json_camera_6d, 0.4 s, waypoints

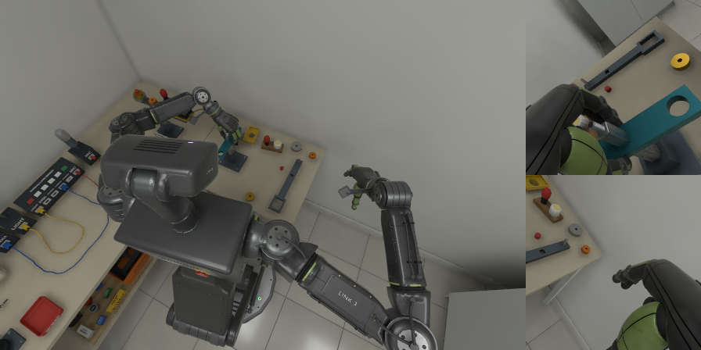R 292 48 782, 0 48 88, 2 -88 48, 96, tips 15 -12 123, 23 106 124, 6 106 125, -10 40 66, -21 39 60. L -146 -160 1057, 1 49 87, -91 -36 22, 30, tips 14 -23 124, 23 -68 125, 6 -68 125, -10 -43 56, -22 -41 51. Base. Camera 1017, -1 -48 -88
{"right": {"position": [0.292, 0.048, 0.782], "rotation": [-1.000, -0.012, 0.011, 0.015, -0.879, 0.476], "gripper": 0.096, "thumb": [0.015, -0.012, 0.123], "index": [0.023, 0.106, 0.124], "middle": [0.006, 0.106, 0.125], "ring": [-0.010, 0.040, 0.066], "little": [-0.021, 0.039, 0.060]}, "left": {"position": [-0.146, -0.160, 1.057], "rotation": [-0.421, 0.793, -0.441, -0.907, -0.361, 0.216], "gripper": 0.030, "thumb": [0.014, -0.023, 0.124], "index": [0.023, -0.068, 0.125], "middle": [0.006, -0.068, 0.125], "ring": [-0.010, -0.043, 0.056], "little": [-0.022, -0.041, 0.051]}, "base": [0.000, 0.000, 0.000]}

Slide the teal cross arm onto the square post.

{"right": {"position": [0.292, 0.048, 0.782], "rotation": [-1.000, 0.001, 0.005, 0.001, -0.880, 0.475], "gripper": 0.096, "thumb": [0.015, -0.012, 0.123], "index": [0.023, 0.106, 0.124], "middle": [0.006, 0.106, 0.125], "ring": [-0.010, 0.040, 0.066], "little": [-0.021, 0.039, 0.060]}, "left": {"position": [-0.147, -0.159, 1.058], "rotation": [-0.429, 0.791, -0.437, -0.903, -0.368, 0.221], "gripper": 0.051, "thumb": [0.015, -0.013, 0.124], "index": [0.023, -0.079, 0.125], "middle": [0.006, -0.079, 0.125], "ring": [-0.010, -0.041, 0.060], "little": [-0.022, -0.040, 0.054]}, "base": [0.001, 0.000, 0.000]}
